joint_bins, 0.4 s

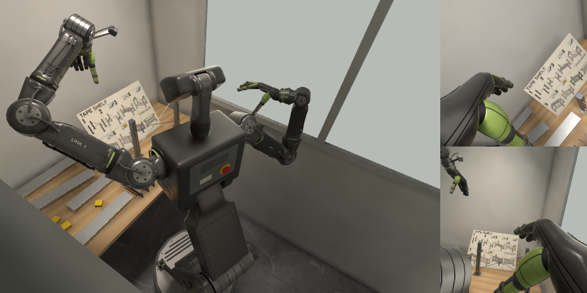R joints 155 139 -63 135 144 -95 27, 121 -319 1246, 40 65 -65, 82 7 58, 96, tips 15 -12 123, 21 106 124, 4 106 125, -13 107 122, -28 104 102. L joints 137 41 -90 91 98 -96 51, 456 184 1353, 0 0 -100, -100 0 0, 96, tips 15 12 123, 21 -106 124, 4 -106 125, -13 -107 122, -28 -104 102. Torso joints 457. Base. Camera -504 397 1863, 53 -50 -69, -62 -78 8

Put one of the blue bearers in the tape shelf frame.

128 128 128 128 128 128 128 255 128 128 128 128 128 128 128 128 128 128 128 128 128 128 128 128 128 128 128 128 128 128 255 128 128 128 128 128 128 128 128 128 128 128 128 128 128 128 128 127 97 81
